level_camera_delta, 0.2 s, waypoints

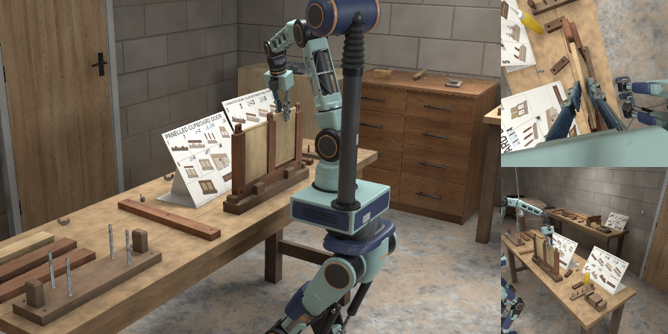R 131 609 2472, 14 96 22, 82 1 -57, 17. Base. Camera 905, 0 32 95, 100 0 0

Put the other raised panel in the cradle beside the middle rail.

R500514500500500500483 B500500500
